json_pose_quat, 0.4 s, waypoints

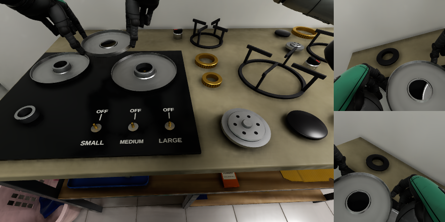R 672 90 97, -9 32 -94, 97 23 -1, 42, tips 9 8 124, 12 87 124, 6 44 73, -10 40 65, -21 39 58. L 640 208 96, 8 -32 -94, -97 -26 1, 43, tips 9 -8 124, 12 -89 125, 6 -44 73, -10 -40 65, -21 -39 59. Base. Camera 239 -5 284, 64 -2 -77, -2 -100 1
{"right": {"position": [0.672, 0.090, 0.097], "rotation": [0.136, -0.611, -0.773, -0.101], "gripper": 0.042, "thumb": [0.009, 0.008, 0.124], "index": [0.012, 0.087, 0.124], "middle": [0.006, 0.044, 0.073], "ring": [-0.010, 0.040, 0.065], "little": [-0.021, 0.039, 0.058]}, "left": {"position": [0.640, 0.208, 0.096], "rotation": [0.106, 0.782, -0.600, 0.131], "gripper": 0.043, "thumb": [0.009, -0.008, 0.124], "index": [0.012, -0.089, 0.125], "middle": [0.006, -0.044, 0.073], "ring": [-0.010, -0.040, 0.065], "little": [-0.021, -0.039, 0.059]}, "base": [0.000, 0.000, 0.000]}

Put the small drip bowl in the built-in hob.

{"right": {"position": [0.669, 0.098, 0.098], "rotation": [0.138, -0.607, -0.776, -0.102], "gripper": 0.038, "thumb": [0.016, 0.011, 0.124], "index": [0.016, 0.084, 0.126], "ring": [-0.010, 0.041, 0.065]}, "left": {"position": [0.641, 0.206, 0.096], "rotation": [0.110, 0.778, -0.604, 0.134], "gripper": 0.028, "thumb": [0.015, -0.011, 0.124], "index": [0.015, -0.085, 0.125]}, "base": [-0.008, -0.014, 0.045]}
